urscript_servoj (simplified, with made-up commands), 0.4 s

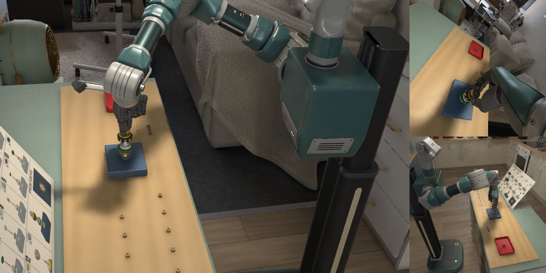R joints 118 11 -120 89 -71 105 -18, 512 -53 127, 0 0 -100, -12 -99 0, 16, tips 16 31 124, 24 61 125, 6 63 124, -10 42 57, -22 41 51. Torso joints 636. Base. Camera 504 1054 894, -14 -80 -58, -99 13 7
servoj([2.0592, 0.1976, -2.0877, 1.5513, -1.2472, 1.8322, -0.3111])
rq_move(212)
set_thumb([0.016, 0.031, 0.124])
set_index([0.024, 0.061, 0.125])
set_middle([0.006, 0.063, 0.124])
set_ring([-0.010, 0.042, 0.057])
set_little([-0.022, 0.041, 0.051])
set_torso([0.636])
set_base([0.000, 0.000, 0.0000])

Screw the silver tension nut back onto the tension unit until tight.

servoj([1.9725, 0.1913, -2.1239, 1.2221, -0.7933, 1.9106, 0.3677])
rq_move(251)
set_thumb([0.016, 0.043, 0.120])
set_index([0.023, 0.055, 0.123])
set_middle([0.006, 0.058, 0.122])
set_ring([-0.010, 0.043, 0.056])
set_little([-0.022, 0.042, 0.051])
set_base([0.000, 0.000, -0.0001])
